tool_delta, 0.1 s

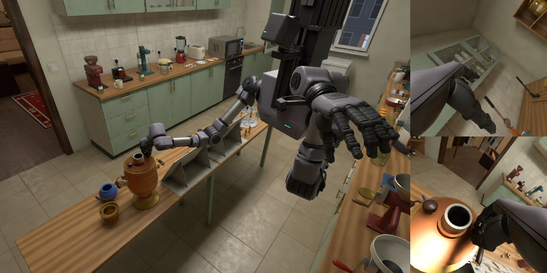R -299 786 983, 0 100 -1, -71 0 71, 18, tips 15 33 123, 22 67 125, 5 67 125, -11 40 62, -27 37 57. L 272 249 327, 17 69 -70, 11 70 71, 96, tips 15 12 123, 26 -105 124, 5 -106 125, -16 -106 122, -40 -102 103. Base. Camera 1117, 2 55 83, 100 -4 0

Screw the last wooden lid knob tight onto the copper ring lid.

R501501500500499547485t502512496i500495499m500495498r500500498l500500499 L500500500500500500500 B500500500
